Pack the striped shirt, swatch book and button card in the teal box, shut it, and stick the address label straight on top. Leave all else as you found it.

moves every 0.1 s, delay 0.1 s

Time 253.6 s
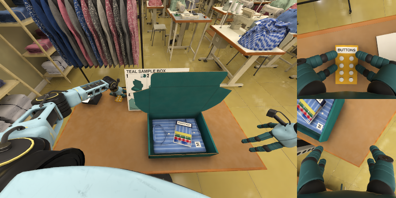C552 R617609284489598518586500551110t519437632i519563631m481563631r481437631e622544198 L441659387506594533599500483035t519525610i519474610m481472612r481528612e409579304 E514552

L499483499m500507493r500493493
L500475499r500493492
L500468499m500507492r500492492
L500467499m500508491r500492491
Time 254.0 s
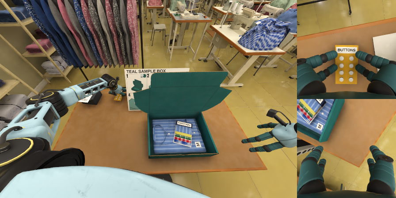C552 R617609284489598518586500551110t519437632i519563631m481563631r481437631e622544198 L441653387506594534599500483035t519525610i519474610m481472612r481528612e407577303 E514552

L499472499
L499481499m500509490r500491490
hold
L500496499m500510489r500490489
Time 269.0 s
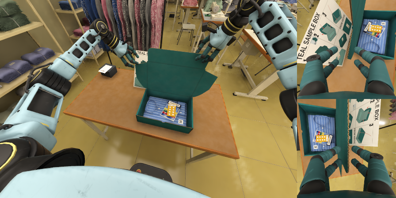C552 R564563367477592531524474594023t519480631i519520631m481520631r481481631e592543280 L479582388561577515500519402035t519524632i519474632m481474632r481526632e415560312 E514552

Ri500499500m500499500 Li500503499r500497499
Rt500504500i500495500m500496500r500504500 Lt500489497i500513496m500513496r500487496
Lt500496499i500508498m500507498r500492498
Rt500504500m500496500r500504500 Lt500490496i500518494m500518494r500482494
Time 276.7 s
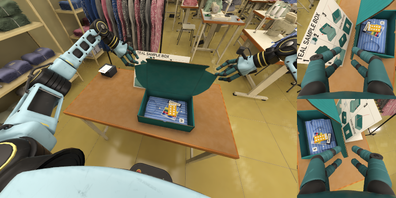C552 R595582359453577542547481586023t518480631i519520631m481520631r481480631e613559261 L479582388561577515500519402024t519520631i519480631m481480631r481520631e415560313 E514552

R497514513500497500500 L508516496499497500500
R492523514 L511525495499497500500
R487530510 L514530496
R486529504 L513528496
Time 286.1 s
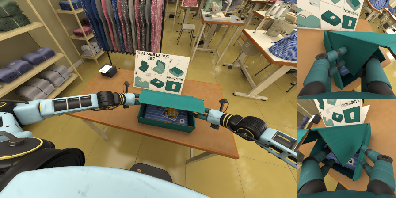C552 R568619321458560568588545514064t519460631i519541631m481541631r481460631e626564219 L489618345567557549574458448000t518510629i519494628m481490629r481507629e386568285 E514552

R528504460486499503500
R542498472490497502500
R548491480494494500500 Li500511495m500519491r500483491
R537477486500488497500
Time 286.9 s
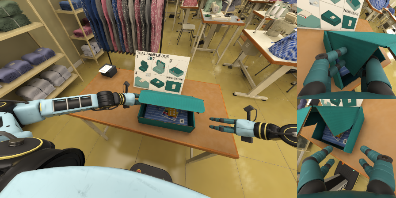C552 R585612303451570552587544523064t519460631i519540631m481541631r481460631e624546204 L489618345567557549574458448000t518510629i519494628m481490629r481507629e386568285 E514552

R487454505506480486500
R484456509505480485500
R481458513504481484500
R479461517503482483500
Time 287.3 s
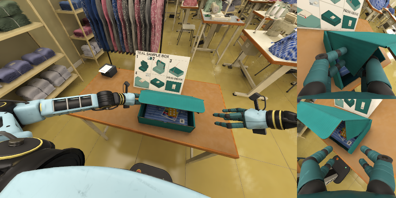C552 R581597304451574545584528546064t519460631i519540631m481541631r481460631e624546205 L489618345567557549574458448000t518510629i519494628m481490629r481507629e386568285 E514552

R477464520503483483500
R475468523503484482500
R473472525503484481500
R470476527503485480500
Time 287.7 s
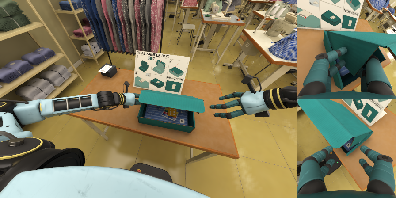C552 R574585310458582538577510564064t519460631i519540631m481541631r481460631e627555221 L489618345567557549574458448000t518510629i519494628m481490629r481507629e386568285 E514552

R467479528503485480500
R465483528503486480500
R462486528503486480500
R460490528504487479500
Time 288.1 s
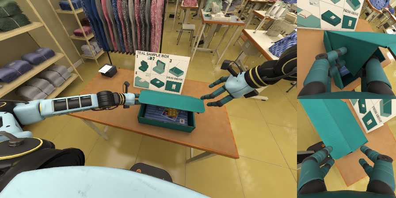C552 R564577320471590534564492577064t519460631i519540631m481541631r481460631e622559246 L489618345567557549574458448000t518510629i519494628m481490629r481507629e386568285 E514552

R458494527505487479500
R455498525505487479500 Li500510496m500519490r500482490
R453502523506487479500
R450507519508488479500
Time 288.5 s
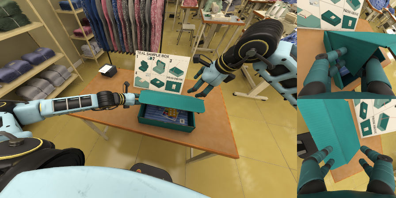C552 R550575329489593534547475585064t519460631i519540631m481541631r481460631e610556266 L489618345567557549574458448000t518510629i519494628m481490629r481507629e386568285 E514552

R450513514510488480500
R455519503511489482500
R463524493511490485500
R476526485508493491500
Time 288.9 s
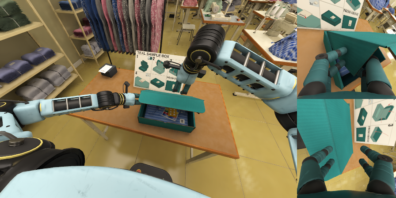C552 R534578335506590542527458587064t519460631i519540631m481541631r481460631e596552279 L489618345567557549574458448000t518510629i519494628m481490629r481507629e386568285 E514552

R487523483
R495515486
hold
hold
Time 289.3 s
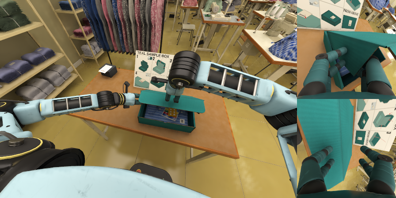C552 R528586331511586549518450585064t519460631i519540631m481541631r481460631e593554281 L489618345567557549574458448000t518510629i519494628m481490629r481507629e386568285 E514552

hold
R501500499
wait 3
R501500499
R502500499
hold
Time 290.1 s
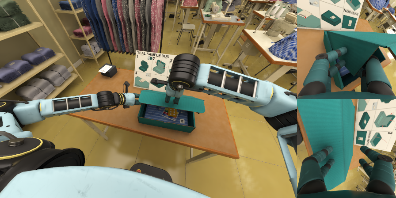C552 R528587330510587549518450585064t519460631i519540631m481541631r481460631e594554280 L489618345567557549574458448000t518510629i519494628m481490629r481507629e386568285 E514552

R501500499
hold
hold
R500503495 Lt500495498i500505498m500510495r500490495
R500505492 L500501496t500499500i500499500m500499500r500499500
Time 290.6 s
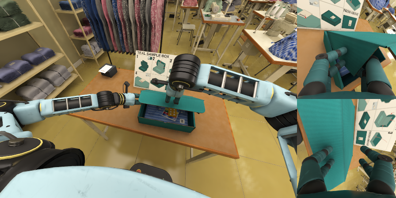C552 R528587331510587549518450585064t519460631i519540631m481541631r481460631e594554280 L489618345567557549574458448000t518510629i519494628m481490629r481507629e386568285 E514552

R500505492500500499500 L498502489496501500500t500502500i500498500m500498500r500502500
L495504478493501500500t500504500i500496500m500496500r500504500
L490506464489501501500t500511500i500486501m500490500r500514500
L484508455486500502500t500527501i500472502m500474501r500530501
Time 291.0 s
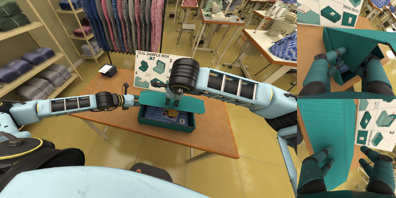C552 R528588329511587549518450585064t519460631i519540631m481541631r481460631e594555280 L488619340567559545574455449008t518514629i519490629m481486630r481510629e385567283 E514552

L475507459486500503500t500527501i500472502m500474501r500528502
Rt500499500 L465506471486500503500t500517501m500481501
L454502488488501503500
L448497502490501502500i500495500
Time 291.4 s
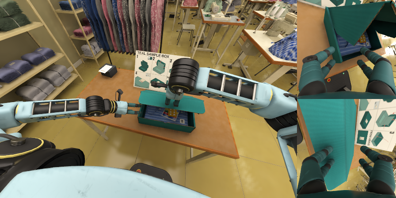C552 R528588329511587549518450585063t519461631i519540631m481541631r481460631e594555280 L479622328565568535575450457061t518540631i519463631m481462631r481537631e381558277 E514552

L453493511
L464492515
L479494511499500500500
hold
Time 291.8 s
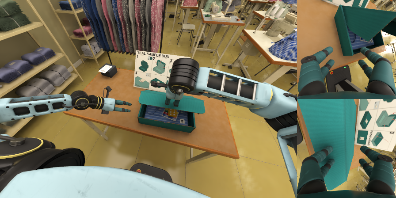C552 R528588329511587549518450585064t519460631i519540631m481541631r481460631e594555280 L464620331564570530576448460064t518540631i519460631m481460631r481539631e378548269 E514552

hold
Rt500499500
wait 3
L501499499
hold
hold
R501500497 L503499506501499502500t500512500i500488500m500488500r500512500
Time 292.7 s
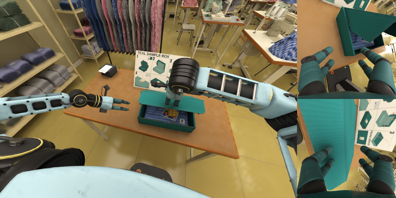C552 R528588329511587549518450585064t519460631i519540631m481541631r481460631e594555280 L462620332564571530576448461064t518540631i519460631m481460631r481539631e378547268 E514552

R500500496500499500500 L505500515501498504500t500513500i500487500m500487500r500514500
R500501496 L509500530502497508500
R500502497 L512500544502495511500
R501503497t500498500 L514499555503493514500
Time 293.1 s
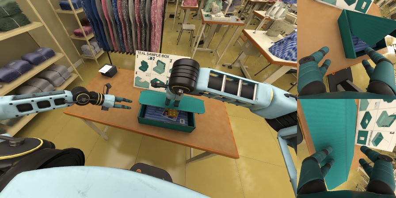C552 R528588328511587549517450585064t519460631i519540631m481541631r481460631e594555280 L464620337561573531578451461087t518552631i519449631m481449631r481551631e379550272 E514552

R501504497 L515498562504492515500e527540547
R501504496 L516498564505491516500e534537549
R500505495 L516498565505491517500
R500506495 L517498564505491517500
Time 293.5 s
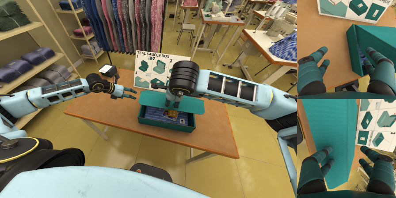C552 R528590327511587549517450585064t519460631i519540631m481541631r481460631e595556280 L468620357546581537588466466090t518553631i519447631m481447631r481553631e386564286 E514552

R500506495 L517498563505492517500
R500506495 L519499561504492516500
R500506495t499498500 L521500557504493515500
R500507496 L527503547504494513500
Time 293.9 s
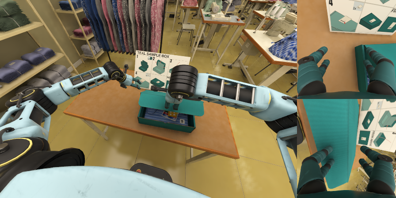C552 R528592326511587549517450585064t519460631i519540631m481541631r481460631e595557280 L473621379527586544595484474090t518553631i519447631m481447631r481553631e403572302 E514552

R500507496 L534505536504495511500
R500507496t500498500 L544509521503496508500
R501506495 L552512509503497506500
R501506495 L559514498
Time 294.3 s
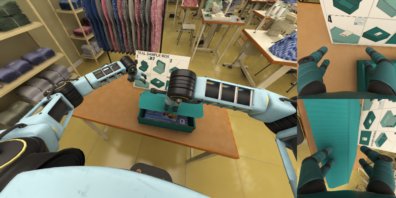C552 R527594325511587549517450585064t518460631i519540631m481541631r481460631e595558279 L483623393512587547598497479090t518553631i519447631m481447631r481553631e422573312 E514552

R500506496t500499500 L562516491
R500507496 L564517488
R500507497 L564518487
R500507497 L563518487
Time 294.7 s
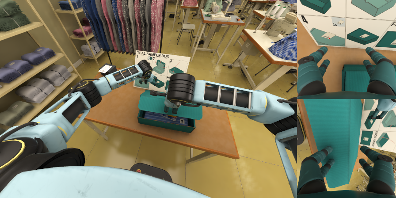C552 R527596324510587549517450585065t518459631i519540631m481541631r481460631e595559279 L503628392509587549598501481090t518553631i519447631m481447631r481553631e440575315 E514552

R500508497 L559517486
R500512496 L545515484
R500517496t501500500 L528514482
R499522496 L514512483
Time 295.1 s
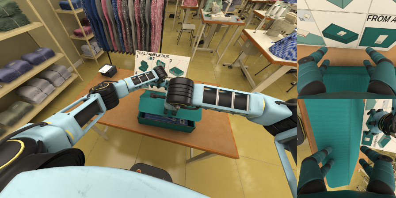C552 R527599323510587549517450585065t518459631i519540631m481541631r481460631e595560279 L522634388509587549598501481090t518553631i519447631m481447631r481553631e458576313 E514552

R499525497 L505510485
R499526500 L502506489
R500527503 L500503494
R501527505t500501500
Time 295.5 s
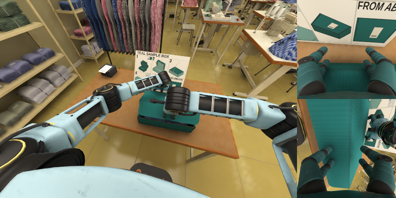C552 R527607322510587548517450585065t519459631i519540631m481541631r481460631e595563278 L526638384509586550598501481090t518553631i519447631m481447631r481553631e459578313 E514552

R501526507
R502525508t499502500
R502524509
R502523507t499503501r500502501
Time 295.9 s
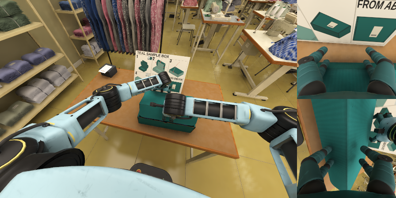C552 R527616324511587548517451585066t519458631i519540631m481541631r481458631e595566278 L526638383509586549598501481090t518553631i519447631m481447631r481553631e459578313 E514552

R501522504i500498500m500498500
R501521501t500506500i500492500m500492500r500509500
R500520500t500507500i500490500m500490500r500511500
R500519499
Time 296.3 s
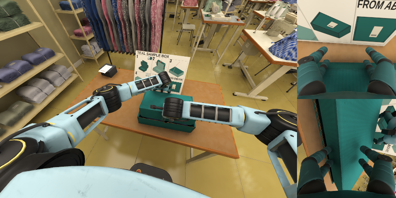C552 R527623326510587548517451585064t518458631i519539631m481539631r481458631e595569277 L526638383509586549598501481090t518553631i519447631m481447631r481553631e459578313 E514552

R500516499t500506500i500494500m500494500r500510500
R499511495
R498507490m500498500
R498506486t500503500i500498500m500499500r500506500
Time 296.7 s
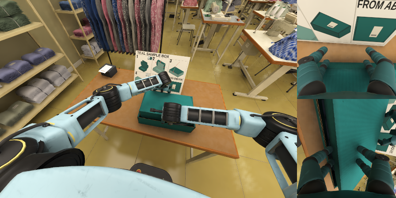C552 R527628325511587549517450585054t518462631i519532631m481532631r481462631e594572276 L526638383509586549598501481090t518553631i519447631m481447631r481553631e459578313 E514552

R497508484t500501500i500499500m500499500r500504500 Lr500500499
R498515487i500499500m500499500r500502500
R498523491t500499500i500501500m500501500r500499500
R499526495t500497500i500506500m500506500r500495500
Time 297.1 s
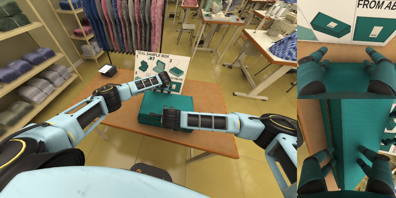C552 R527631320510587549517450585055t518463631i519535631m481535631r481465631e594573275 L526638383509587549598501481090t518553631i519447631m481447631r481553631e459578312 E514552

R499525497i500506500m500506500r500495500
R500519498i500506500m500506500
R500515499
R500509499 Lr500501501
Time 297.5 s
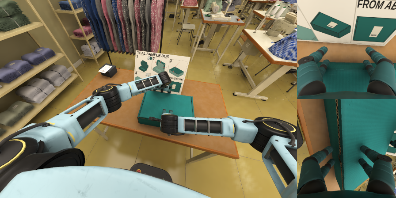C552 R526640319511587549517450585064t518461631i519541631m481541631r481461631e593577275 L526638383509586549598501481090t518553631i519447631m481447631r481553630e459578312 E514552

hold
hold
Ri500499500
Rm500499500
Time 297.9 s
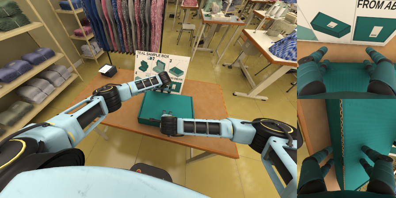C552 R526642319511586549517450585066t518461631i519543631m481543631r481460631e593578274 L526638383509586549598501481090t518553631i519447631m481447631r481553631e459578312 E514552

Ri500498500
R499494498i500498500m500498500 L499495500
R498484494i500497500 L499484503
R501469490498500503500m500498500e510491497 L492471502499498499500
R509454487494500506500 L479461498496494498500
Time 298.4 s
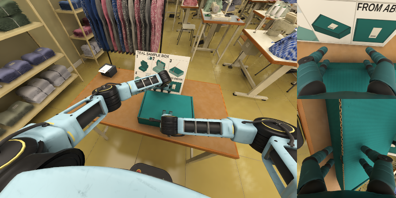C552 R526639318510587549517450585064t518461631i519541631m481541631r481460631e593577274 L526635384509587549598501481090t518553631i519447631m481447631r481553631e458577312 E514552

R521446486490501510500 L462462490494490498500
R534443487487501512500 L448470482492487498500
R542444489486501514500 L439480476492485498500
R546444490485501514500 L436487472492485498500
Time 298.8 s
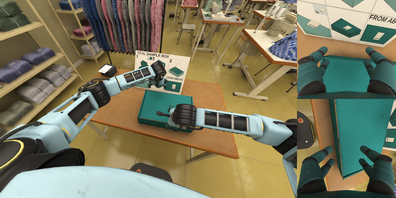C552 R533622313500592539523462590063t518460631i519540631m481541631r481460631e603570269 L513624380506589545600497492090t518553631i519447631m481447631r481554631e447575315 E514552

R546444490486502514500 L435490470492484499500
R545443488486502514500 L435491468491483499500
R543443487486502514500 L435491467491482499500
R541442485487502513500 L436490466492482499500
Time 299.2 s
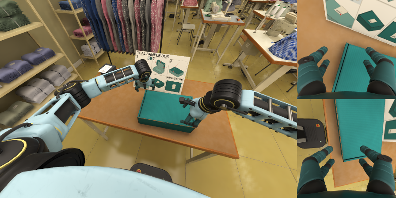C552 R549603310485596524529481594063t518460631i519540631m481540631r481460631e617560254 L492620370501593538599494511090t518553631i519447631m481447631r481554631e426575313 E514552

R536447485488503512500 L437489464492481500500
R528455485490502510500 L439486463492480500500
R519469489493502507500 L442483461492478501500
R510483493 L445480460493477501500
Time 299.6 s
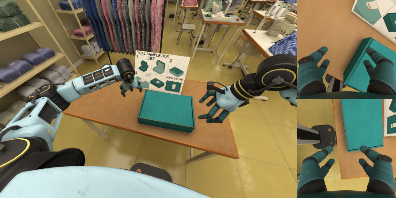C552 R560586305472595512533497594063t518460631i519540631m481541631r481460631e623554243 L471616359495595530594494533090t518553631i519447631m481447631r481554631e409573306 E514552

L452480463493478502500
L462483469494482502500
L475488478495487502500
L487493488
